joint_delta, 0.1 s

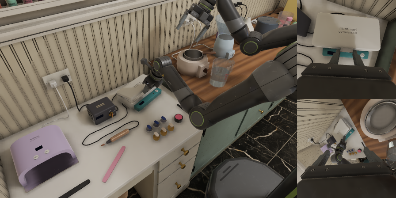R joints 62 -15 79 27 -112 71, 602 102 344, 15 54 -83, -46 -70 -54, 110. L joints 28 17 85 10 -87 17, 635 325 87, 42 9 -90, 22 -98 0, 40. Torso joints 725. Camera -19 816 758, 59 -45 -67, -61 -79 -1

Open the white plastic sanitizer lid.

R500500499500501500500 L527513508507474503497
